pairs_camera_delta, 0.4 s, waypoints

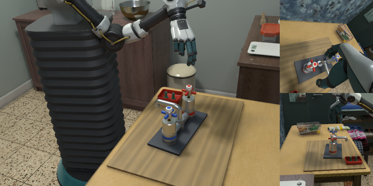R 173 -132 1045, 6 86 50, 20 48 -85, 73, tips 15 2 124, 23 90 125, 7 91 125, -10 40 66, -21 39 59. Base. Camera 682, -7 -86 -50

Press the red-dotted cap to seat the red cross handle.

done
